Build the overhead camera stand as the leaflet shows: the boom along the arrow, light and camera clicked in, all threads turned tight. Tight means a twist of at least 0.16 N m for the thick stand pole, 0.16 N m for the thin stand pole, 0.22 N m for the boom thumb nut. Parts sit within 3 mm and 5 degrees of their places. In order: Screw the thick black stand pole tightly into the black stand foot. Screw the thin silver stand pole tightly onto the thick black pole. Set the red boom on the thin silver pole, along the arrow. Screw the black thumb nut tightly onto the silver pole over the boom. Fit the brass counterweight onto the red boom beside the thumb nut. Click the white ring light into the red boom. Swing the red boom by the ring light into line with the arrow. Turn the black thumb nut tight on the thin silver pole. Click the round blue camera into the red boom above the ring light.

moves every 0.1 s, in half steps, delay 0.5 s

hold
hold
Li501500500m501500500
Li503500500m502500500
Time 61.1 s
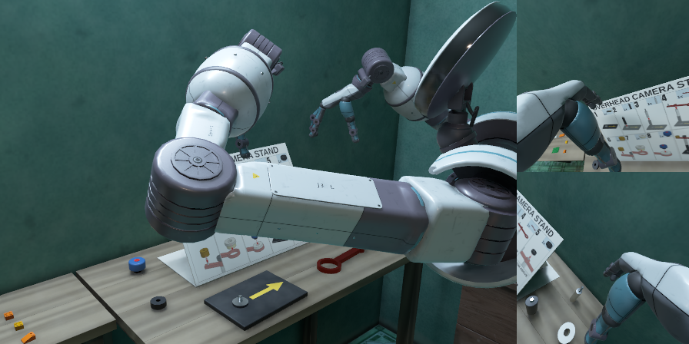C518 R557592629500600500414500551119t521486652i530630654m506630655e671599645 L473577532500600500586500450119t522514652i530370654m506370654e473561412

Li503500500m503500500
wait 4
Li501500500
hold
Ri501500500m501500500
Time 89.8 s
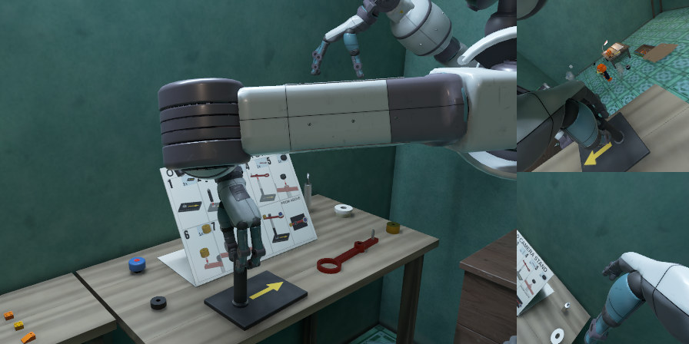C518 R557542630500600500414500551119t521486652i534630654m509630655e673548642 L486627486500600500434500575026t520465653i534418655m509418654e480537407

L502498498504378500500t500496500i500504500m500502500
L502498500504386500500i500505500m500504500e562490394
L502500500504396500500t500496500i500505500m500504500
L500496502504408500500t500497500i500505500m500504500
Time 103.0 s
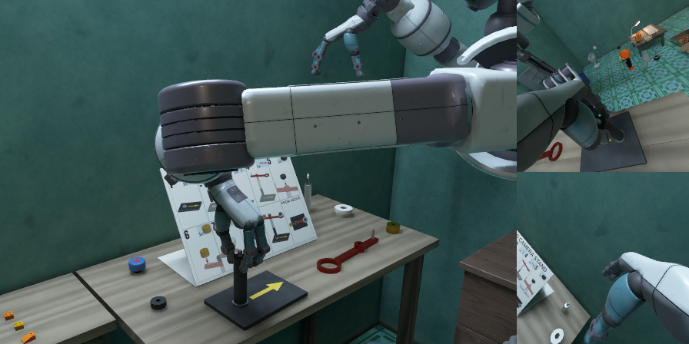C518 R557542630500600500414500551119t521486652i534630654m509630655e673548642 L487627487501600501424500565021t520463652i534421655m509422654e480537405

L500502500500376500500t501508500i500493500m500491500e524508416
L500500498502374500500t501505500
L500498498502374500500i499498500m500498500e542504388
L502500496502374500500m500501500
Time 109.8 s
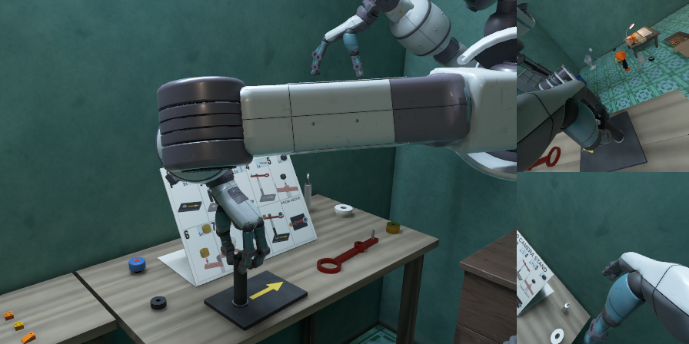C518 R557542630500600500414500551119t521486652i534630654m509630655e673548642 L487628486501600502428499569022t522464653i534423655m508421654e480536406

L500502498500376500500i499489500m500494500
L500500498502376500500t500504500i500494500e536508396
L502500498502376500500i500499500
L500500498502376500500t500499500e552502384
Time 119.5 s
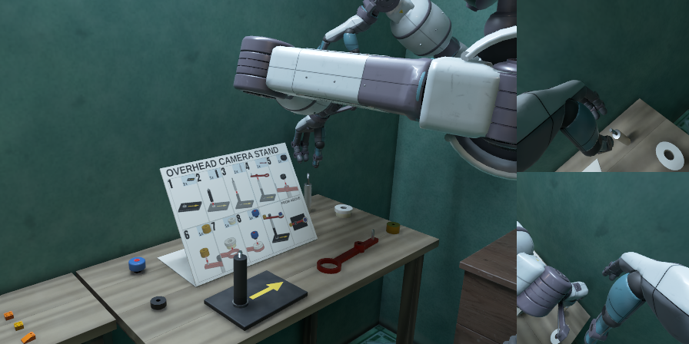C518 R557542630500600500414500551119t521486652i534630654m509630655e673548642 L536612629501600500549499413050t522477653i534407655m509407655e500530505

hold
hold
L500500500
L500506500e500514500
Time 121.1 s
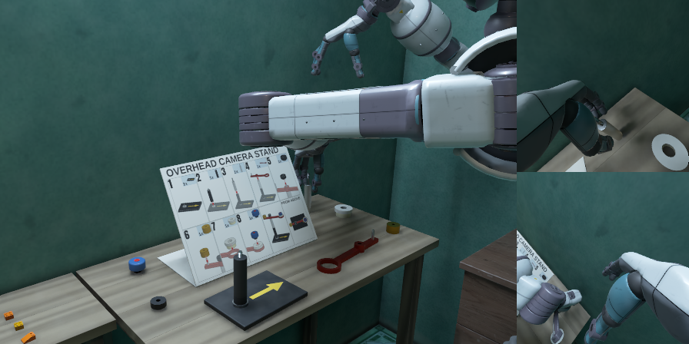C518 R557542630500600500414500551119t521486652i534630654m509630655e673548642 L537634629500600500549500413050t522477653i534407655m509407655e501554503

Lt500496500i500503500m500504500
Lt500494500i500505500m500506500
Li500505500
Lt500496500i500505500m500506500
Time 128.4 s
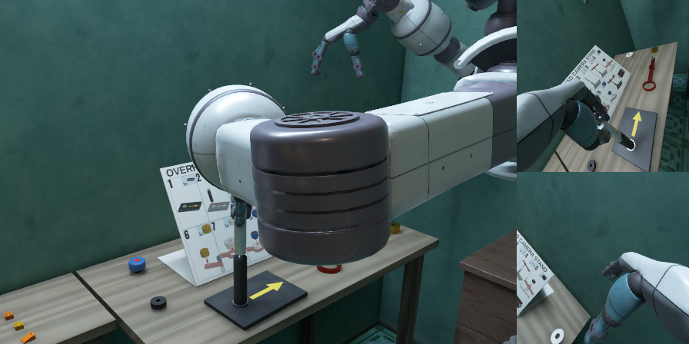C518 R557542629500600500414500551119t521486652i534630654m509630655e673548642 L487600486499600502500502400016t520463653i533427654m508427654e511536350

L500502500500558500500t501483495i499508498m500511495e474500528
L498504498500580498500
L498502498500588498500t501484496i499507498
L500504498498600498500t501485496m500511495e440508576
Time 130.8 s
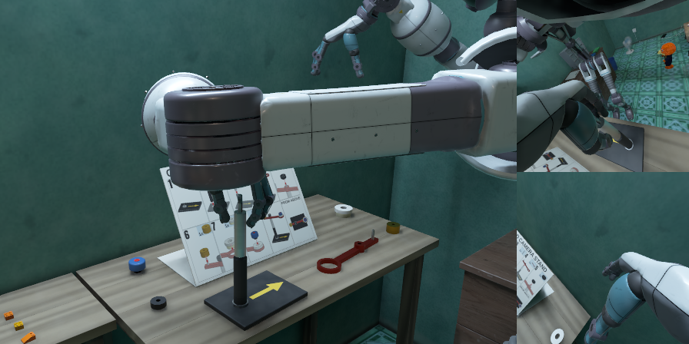C518 R557542630500600500414500551119t521486652i534630654m509630655e673548642 L487601486501600499400501506039t521472653i534414654m509412654e485536390

L502498500504402500500t500497500i500505500m500505500
L502498500504412500500t500497500i500505500m500505500
L502500500504424502500t500497500i500505500m500505500
L502498502504452502500t500496500i501500500m500505500
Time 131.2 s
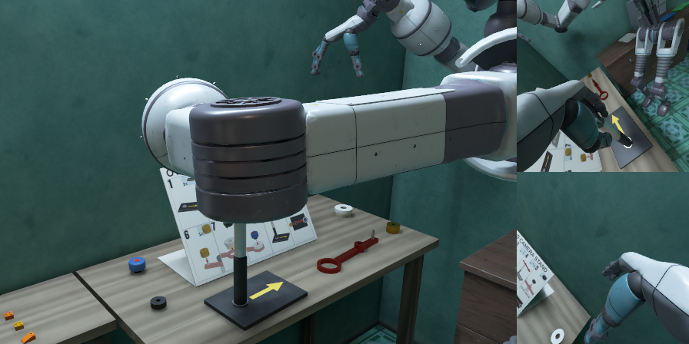C518 R557542629500600500414500551119t521486652i534630654m509630655e673548642 L487601486499600498427498432033t521468653i533417655m509415654e495536369

L500498502504484502500t500496500i500499500m500499500
L498500500502522500500t500499500m500499500
L498500500500552500500t500496499i499504499m500504499
L500502500500574500500t501491497i499508498m500507497e464498540
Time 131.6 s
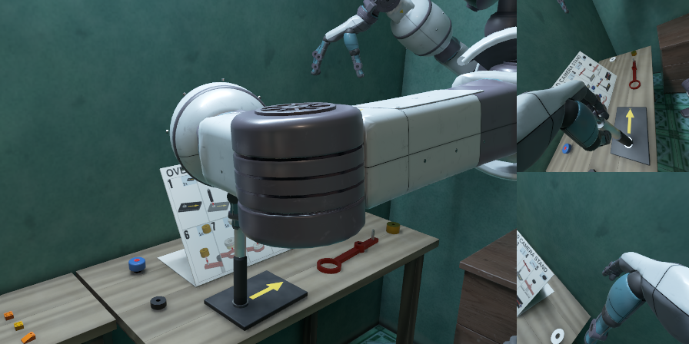C518 R557542629500600500414500551119t521486652i534630654m509630655e673548642 L487601486501600499485499401023t521465653i533422655m509421654e506535355

L500502502500588500500t501485495i499510497m500509496
L498500502500600498500
L498500502498608498500t501486496m499507498e434506592
L500500500498614498500
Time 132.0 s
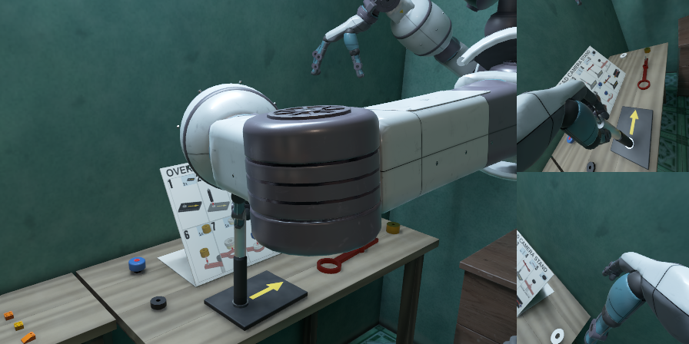C518 R557542629500600500414500551119t521486652i534630654m509630655e673548642 L487601486500600500488500401021t522462653i534422655m509421655e509535352

L500498500498616500500e438498606
L500500502496616500500
L500500502496616502500t501489497i499506499m500506498e450496608
L500500500496618502500t500496499i500502499m500502499
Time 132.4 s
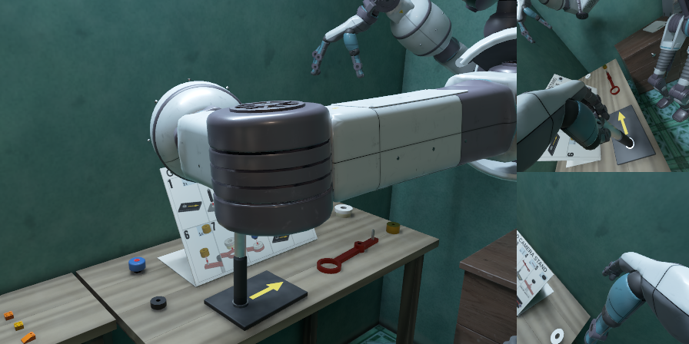C518 R557542630500600500414500551119t521486652i534630654m509630655e673548642 L487601486500600501431500428017t522461652i534424654m509424654e500536362

L500498500496612502500t499500500i500499500m500499500e468492588
L500498500496576500500
Lt500500499i500499500m500499500
L500502498498506502500t500501500i500499500m500499500e496492512
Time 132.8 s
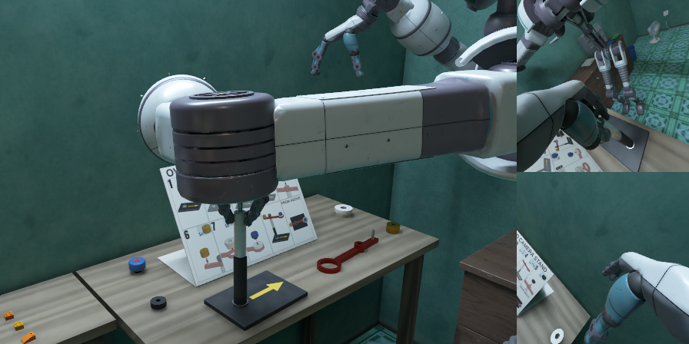C518 R557542630500600500414500551119t521486652i534630654m509630655e673548642 L487601486500600502400500500016t522461652i534425654m508424654e488536382

L500500498498496502500t500502500i500497500m500497500e498480504
L500500498498458502500t500507500i500493500m500491500e506476480
L500498500500414502500t500509500i500492500m500491500
L500502498500390500500t500506500m501494500
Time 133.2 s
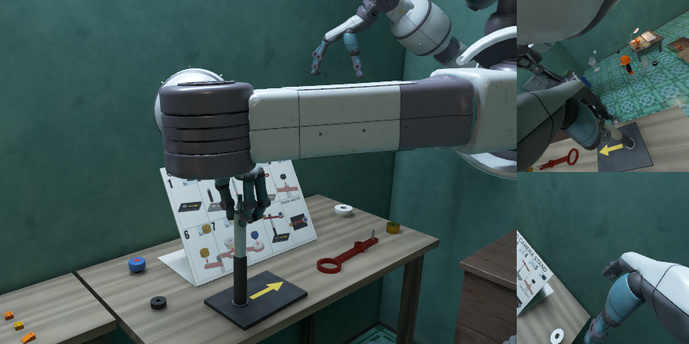C518 R557542630500600500414500551119t521486652i534630654m509630655e673548642 L487601486501600501420500560019t522463653i534423654m508423655e482536398

L500502496502388500500t500502500
L498500496502386500500e548508396
L500500498502384500500t500499501i499500500m500501500
L502498500504382500500t500496501i499504500m500505500e564498392
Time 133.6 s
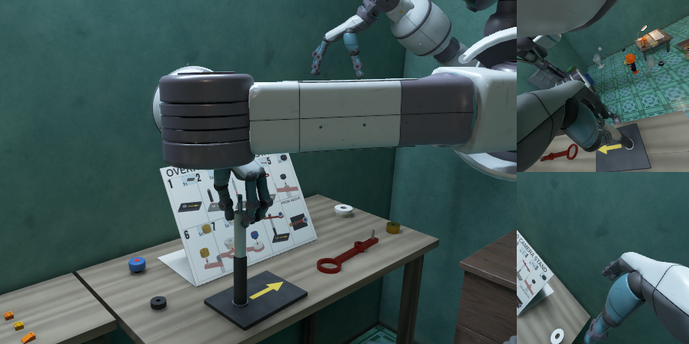C518 R557542630500600500414500551119t521486652i534630654m509630655e673548642 L487601486500600499411500545030t522467653i534418654m508417655e482533398

L502500500504384500500t500495500
L500498498504392502500t500494500i500504500m500505500
L502500498504402500500t500495500i500504500m500505500
L502498500504414500500t500496500i500504500m500505500e550492440
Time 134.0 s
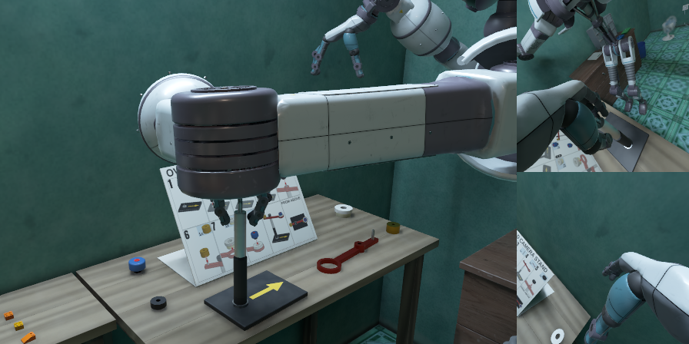C518 R557542629500600500414500551119t521486652i534630654m509630655e673548642 L487601486499600498405499468038t522471653i534414654m509413655e489534381

L502498500504424502500t500496500i500504500m500505500
L500498502504448502500t500495500i500504500m500501500
Lt499500500i500504500
L500500500502518500500t500498499i500501500m500503499
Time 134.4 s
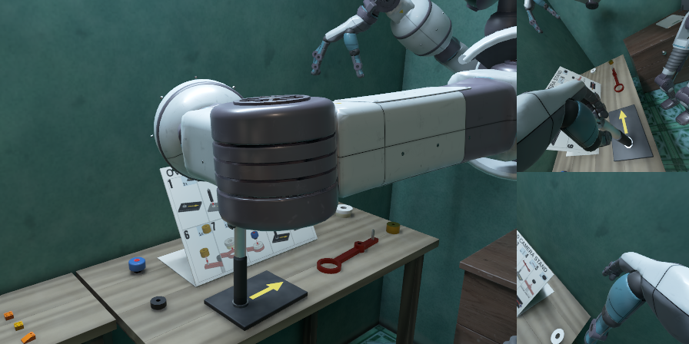C518 R557542629500600500414500551119t521486652i534630654m509630655e674548642 L487601486500600498456498410027t522466653i533418654m509419655e501534361

L500502500500552500500t501491497i500502499m500506498
L498502500500574500500t502485496i499505498m500508497
L498500500500584500500t502483495i499507497m499508496
L500500500498596500500i499507498m499508497e444500570
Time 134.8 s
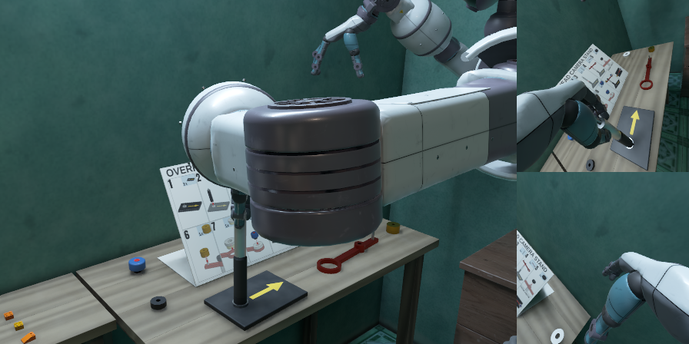C518 R557542630500600500414500551119t521486652i534630654m509630655e673548642 L487601486500600500499500400020t521463654i533423655m509422655e509533351

L500500502498608500500t501485496
L498500502498614498500t500485496e432498602
L500500502498616498500
L500500502496618500500e440496614
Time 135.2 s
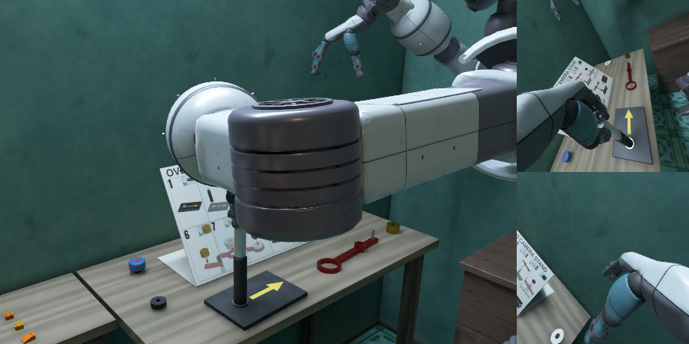C518 R557542629500600500414500551119t521486652i534630654m509630655e673548642 L487601486500600501463500407017t522461653i534423654m509423654e506534355

L500500500496618502500
L500500500496618502500e458492604
L500500500496614502500
L500500500496580502500
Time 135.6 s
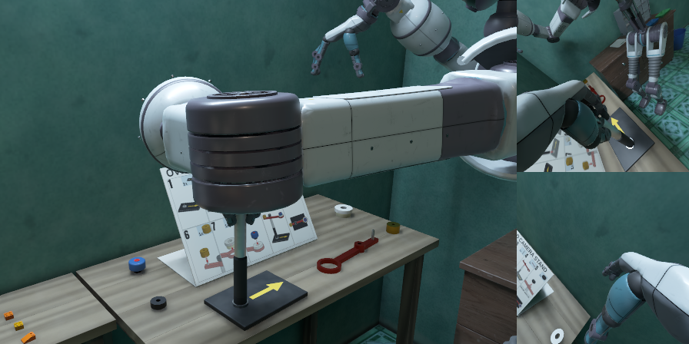C518 R557542629500600500414500551119t521486652i534630654m509630655e673548642 L487601486500600502409501458016t522460653i534424654m508424655e494535371

L500500500496536502500e490494530
hold
hold
Lt500487496i499505498m500507497
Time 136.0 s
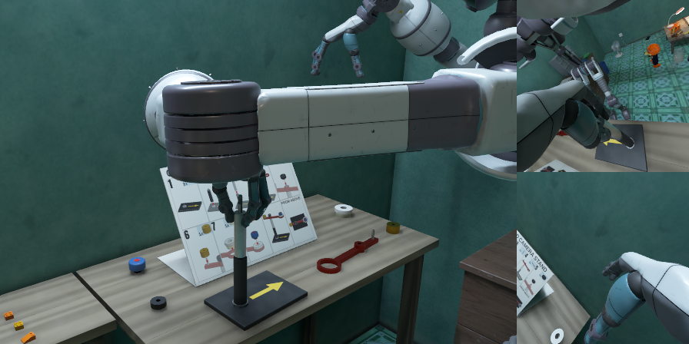C518 R557542630500600500414500551119t521486652i534630654m509630655e673548642 L487601486501600502408500539017t522461653i534424654m508424655e484534391

Lt500495499i499502499m500503499
Lt500501500i500499500m500499500
hold
L500500498i500499500m500499500
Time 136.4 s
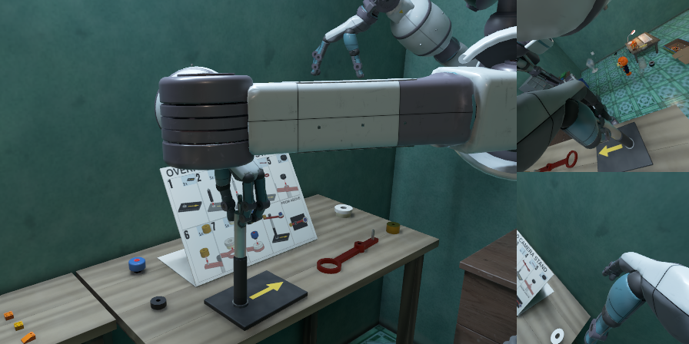C518 R557542629500600500414500551119t521486652i534630654m509630655e673548642 L487601487500600501421500561016t522460653i534424654m508424655e482533399

Lt500501500i500499500m500499500
Lt500502500i500498500m500498500
Lt500506499i500494500m500493499
Lt500508499i500492500m500491499
Lt500506500m500494500
hold
Lm501500500
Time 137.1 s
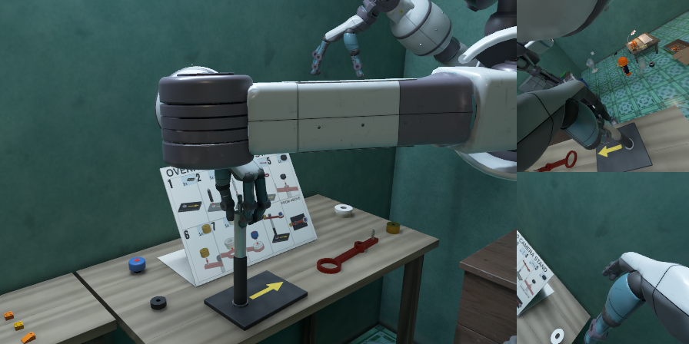C518 R557542629500600500414500551119t521486652i534630654m509630655e673548642 L487601486500600500421500561021t522463653i534422654m508421655e481533399

hold
hold
hold
hold
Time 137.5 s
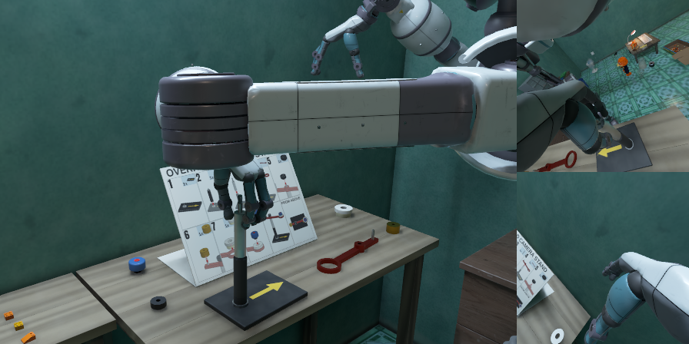C518 R557542629500600500414500551119t521486652i534630654m509630655e673548642 L487601486500600500421500561037t522471653i534414654m508413654e481533399

L500498500500496500500
L500500500500462500500
L500500500500418500500e518504446
L500502498500390500500
L500500498502382500500e538504406
L502502498502382500500
L502500500502382500500t500499500e556500392
L502500500504384500500t500495500i500503500m500504500
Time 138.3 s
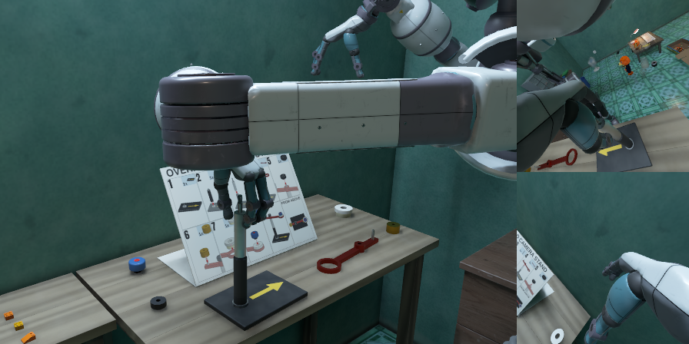C518 R557542630500600500414500551119t521486652i534630654m509630655e673548642 L487601487500600500415500553037t522471653i534414654m509414654e482533398

L500498500504384500500i500504500
L502500498504392500500t500496500m500504500e566496406
L502498500504402502500t500496500i500504500m500504500
L502500500504414502500i500504500m500504500
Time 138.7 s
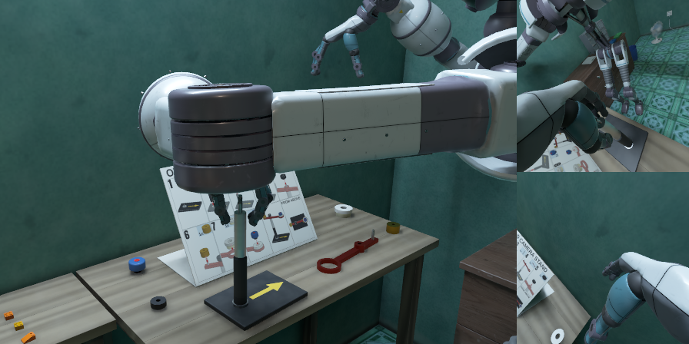C518 R557542629500600500414500551119t521486652i534630654m509630655e673548642 L487601486499600499403499477037t522471653i534414654m509414654e489534381

L500498502504424500500t499497500i500504500m500504500
L500498502504450500500t499496500i500504500m500504500
Lt500501500i500504500m500504500
L500500502502518502500i500504500m500505500
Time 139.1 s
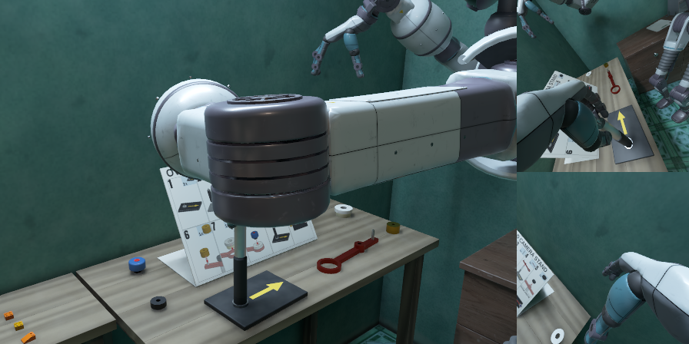C518 R557542629500600500414500551119t521486652i534630654m509630655e673548642 L487601486500600498449498414029t522467653i534417654m509417654e501534361

L500500500500550502500i500504500m500499500e480494522
L498502500500572500500i500504500m500499500
L498502500500584498500t500496500i499500500m500502500
L498502500498596498500t501490498i499503498m499506498
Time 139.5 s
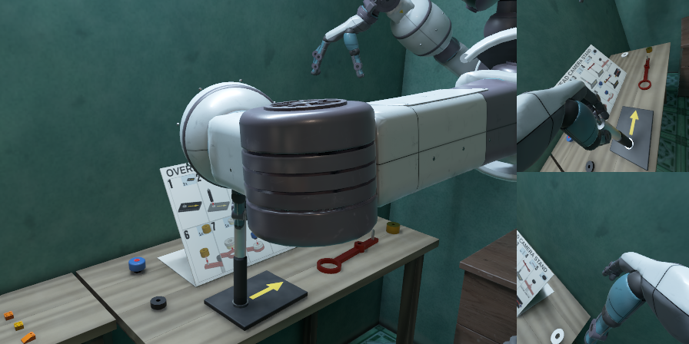C518 R557542629500600500414500551119t521486652i534630654m509630655e673548642 L487601486501600499498499400022t521464653i534422654m509422654e509534352

L498500500498604498500t501485496i499506497m499508497e436500590
L498500502498612498500t501484495i499508497m499508496
L498500502498616500500i499508498m500508497e436496608
L500500502498618500500
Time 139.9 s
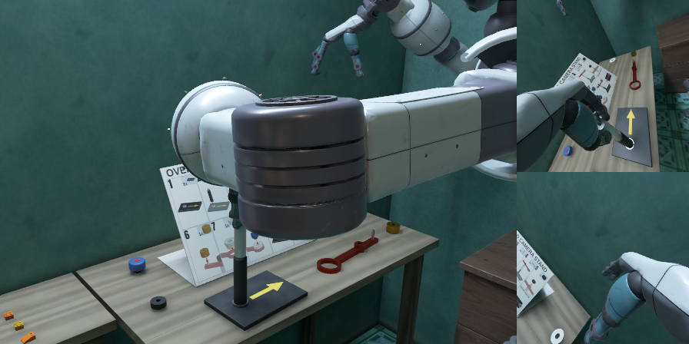C518 R557542630500600500414500551119t521486652i534630654m509630655e673548642 L487601486499600500470500405021t521465653i534426655m509423655e506533355

L500498502496618500500t500488497i499507498m500507498e448494612
L498500502496618502500t500495499i499503499m500503499
L498500502496614502500t500499500i500499500m499500500e466490594
L500498502496580502500t500501500m499499500
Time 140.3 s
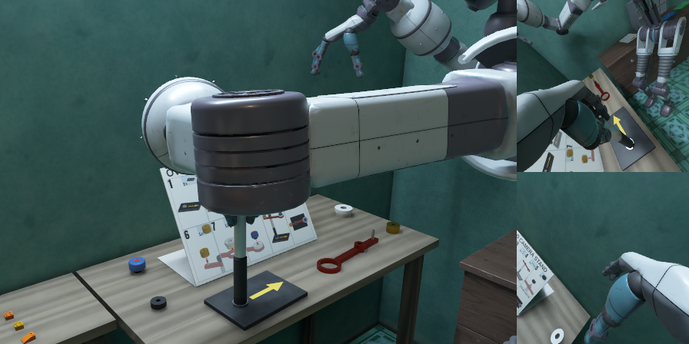C518 R557542629500600500414500551119t521486652i534630654m509630655e673548642 L487601486500600501415500448017t522462653i534425654m509425654e494534371

L500498502496536502500i500499500
L498500500t499501499m500499499
L498500498498498502500t499502499i499499499m500497499
L500500500500462502500t499506500i499493499m501492499
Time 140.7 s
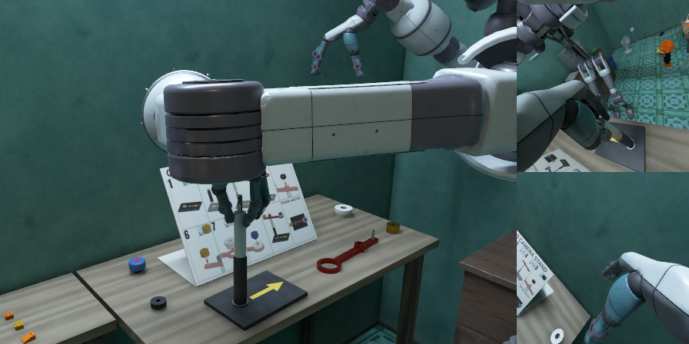C518 R557542630500600500414500551119t521486652i534630654m509630655e673548642 L487601486500600502404500528017t523462653i534425654m509425655e484534392

L500500500500418502500t499507501i499489500m501489500e518504446
L498502498500390500500t499505501m501492501
L498502496500382500500i500497501m500497501e540502400
L500502496502380500500
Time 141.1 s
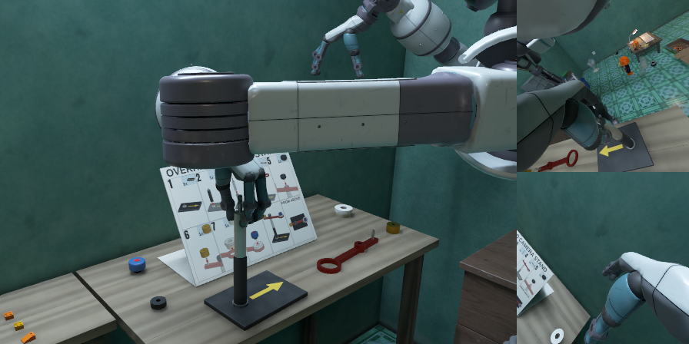C518 R557542630500600500414500551119t521486652i534630654m509630655e673548642 L487601487500600500420500560021t523464653i534423655m508424655e481533400

L502498498502382500500t500497500m500501500e558498386
L502500498504384500500t500493500i500504500m500504500
L502500498504386500500i500506500m500505500
L502500498504394500500t500495500i500506500m500505500e566498408
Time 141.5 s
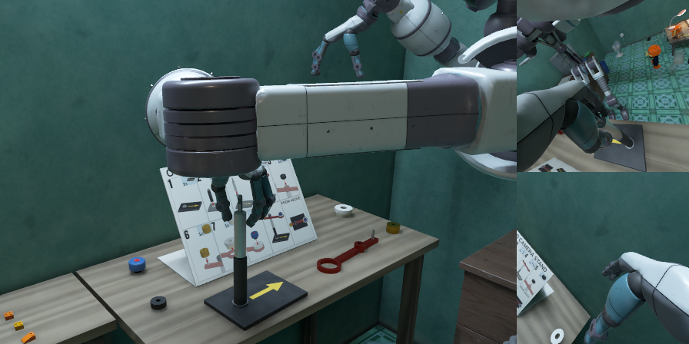C518 R557542630500600500414500551119t521486652i534630654m509630655e673548642 L487601487499600499402499518037t521470653i533413654m509413654e484534391

L502498498504404500500t500496500i500506500m500506500
L500498500504414500500t500501500i500506500m500505500
L502500500504424500500i500506500m500506500
L502500502504450502500i500507500m500506500
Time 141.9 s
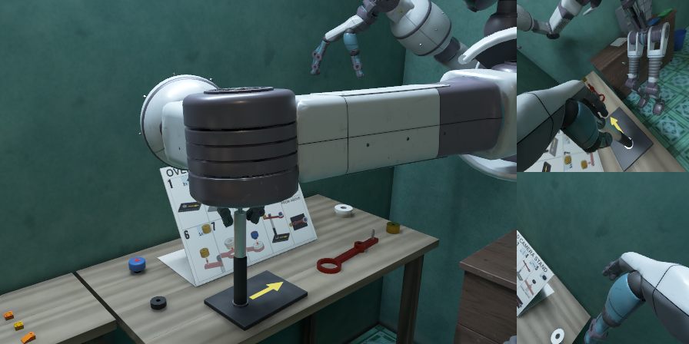C518 R557542629500600500414500551119t521486652i534630654m509630655e673548642 L487601487499600498420498439034t521468653i533414655m509414655e495534370

Li500507500m500506500
L500500500500518500500t500496499i500502499m500502499
L498502498500550500500t501489498i499503498m500503498e480494520
L498502498500572500500t502483496i499506497m499506496
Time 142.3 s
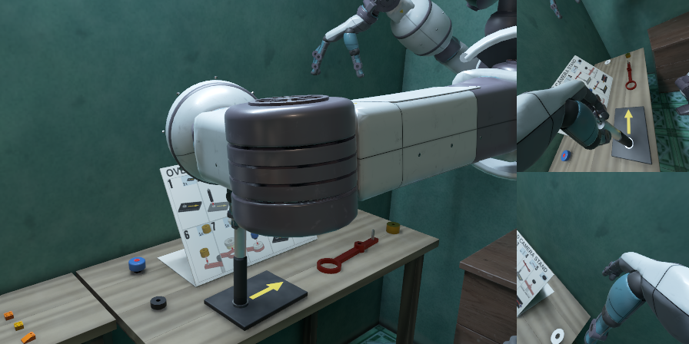C518 R557542629500600500414500551119t521486652i534630654m509630655e674548642 L487601486500600499477499403022t521464654i533422655m509421655e506533355

L498500500500582500500t502483495i498508497m499507496
L498500502498594498500t501484496i498510497m499509497
L498500502498604498500m500509497e436500590
L498500502498612498500
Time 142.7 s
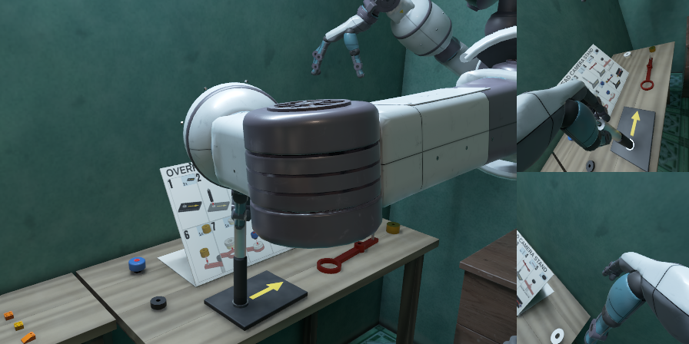C518 R557542630500600500414500551119t521486652i534630654m509630655e674548642 L487601487500600500494500400019t521466653i534427656m509426655e509534352

L498500502498616500500t500484496e436496608
L498500502498618500500
L498500502496618500500e448494612
L498500502496618500500
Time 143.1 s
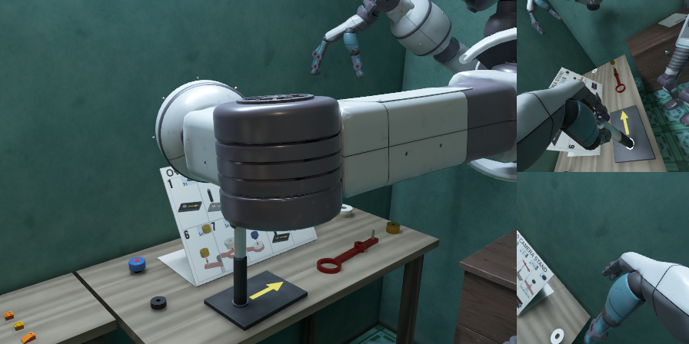C518 R557542629500600500414500551119t521486652i534630654m509630655e673548642 L487601486499600501442500419016t522462653i534426655m508426654e501534362

L498500504496616502500e466490594
L498500504496582502500
hold
L498500502498508502500
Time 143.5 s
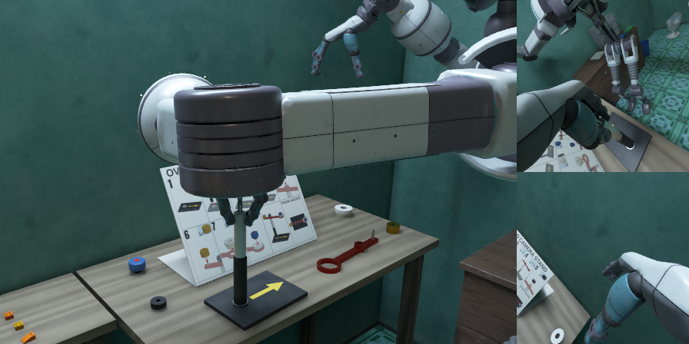C518 R557542629500600500414500551119t521486652i534630654m509630655e673548642 L487601486500600502401500486016t522463653i534426655m509426655e488534381

hold
Lt498485495i498511496
Lt499487496i499509497m500507497
Lt500495499i499504499m500503499
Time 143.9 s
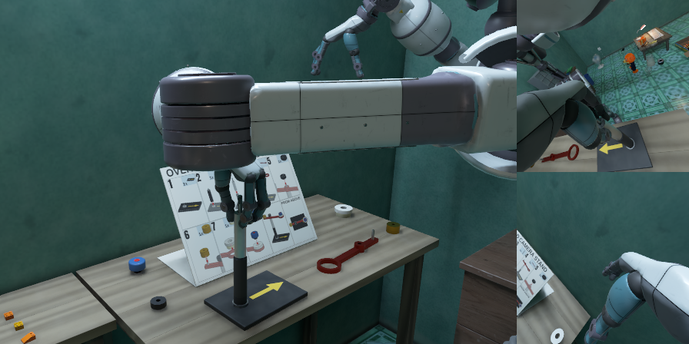C518 R557542630500600500414500551119t521486652i534630654m509630655e673548642 L487602487501600501418500557016t523462653i534426655m509426655e482533399

Lt501500500i500499500m499500500
Lt500501500m499500500
Li500499500m500499500
Lt500501500
